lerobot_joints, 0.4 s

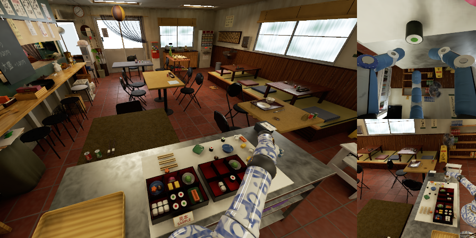R joints 60 77 15 33 -51 52 8, 398 -685 883, -12 -58 -81, 77 -57 30, 46, tips 0 -31 147, 27 16 146, -27 16 147. Torso joints 554. Base. Camera 24 122 1599, 79 -27 -55, -32 -95 0
{"j1.pos": 60.0, "j2.pos": 77.0, "j3.pos": 15.5, "j4.pos": 32.9, "j5.pos": -51.3, "j6.pos": 51.9, "j7.pos": 8.1, "grip.pos": 33, "thumb_x.pos": 0.0, "thumb_y.pos": -30.9, "thumb_z.pos": 146.8, "index_x.pos": 26.9, "index_y.pos": 15.8, "index_z.pos": 146.4, "middle_x.pos": -26.9, "middle_y.pos": 15.7, "middle_z.pos": 146.9, "t1.pos": 554.4, "forward.pos": 0.0, "left.pos": 0.0, "turn_left.pos": 0.0}

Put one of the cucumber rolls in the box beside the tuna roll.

{"j1.pos": 61.5, "j2.pos": 75.8, "j3.pos": 15.0, "j4.pos": 39.0, "j5.pos": -52.5, "j6.pos": 45.9, "j7.pos": 7.7, "grip.pos": 33, "thumb_x.pos": 0.0, "thumb_y.pos": -31.0, "thumb_z.pos": 146.8, "index_x.pos": 26.7, "index_y.pos": 15.6, "index_z.pos": 146.4, "middle_x.pos": -27.0, "middle_y.pos": 15.7, "middle_z.pos": 146.8, "t1.pos": 554.4, "forward.pos": -0.1, "left.pos": -0.1, "turn_left.pos": 0.0}
